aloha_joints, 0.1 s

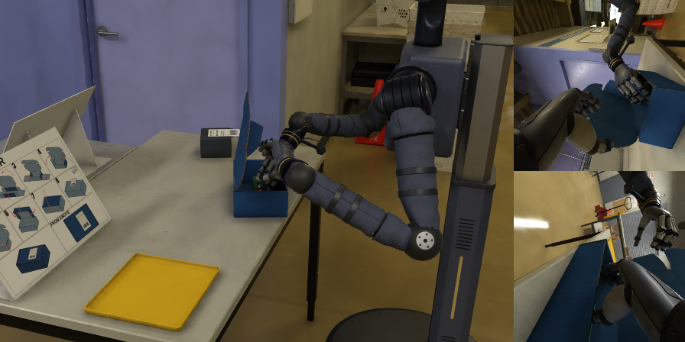R joints 29 25 -52 107 59 -50 -67, 464 49 818, 52 30 -80, -31 94 15, 60, tips 13 10 124, 21 84 125, 4 84 125, -13 86 122, -28 87 109. L joints -19 23 20 130 97 -58 -102, 421 211 941, 81 -33 -48, 4 86 -51, 62, tips 15 -8 124, 21 -85 125, 4 -85 125, -13 -86 122, -27 -87 109. Torso joints 666. Base. Camera -48 1661 1572, 30 -87 -39, -95 -32 1
[-0.327, 0.410, 0.355, 2.262, 1.695, -1.007, -1.776, 0.64, 0.015, -0.008, 0.124, 0.021, -0.085, 0.125, 0.004, -0.085, 0.125, -0.013, -0.086, 0.122, -0.027, -0.087, 0.109, 0.511, 0.437, -0.907, 1.867, 1.029, -0.880, -1.168, 0.62, 0.013, 0.010, 0.124, 0.021, 0.084, 0.125, 0.004, 0.084, 0.125, -0.013, 0.086, 0.122, -0.028, 0.087, 0.109, 0.666, 0.000, 0.000, 0.000]

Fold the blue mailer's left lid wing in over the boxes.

[-0.196, 0.466, 0.313, 2.193, 1.673, -1.003, -1.699, 0.64, 0.015, -0.009, 0.124, 0.021, -0.085, 0.125, 0.004, -0.085, 0.125, -0.013, -0.086, 0.122, -0.028, -0.087, 0.110, 0.501, 0.437, -0.909, 1.820, 1.090, -0.854, -1.218, 0.66, 0.034, 0.006, 0.124, 0.021, 0.084, 0.125, 0.004, 0.084, 0.125, -0.013, 0.086, 0.122, -0.028, 0.087, 0.109, 0.665, 0.000, 0.000, 0.000]
